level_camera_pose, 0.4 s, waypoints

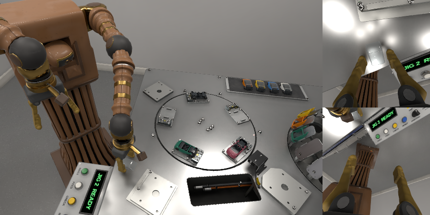R -295 470 430, 0 100 0, -80 0 -61, 95. L -108 707 425, 0 100 1, -38 1 -93, 52. Camera 726, 2 70 71, 100 -3 0
R426618358500600500420500439095 L473677356500600501462501407052

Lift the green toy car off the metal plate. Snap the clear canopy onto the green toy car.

R435627357503600498428501431085 L484665360512599494459499409052
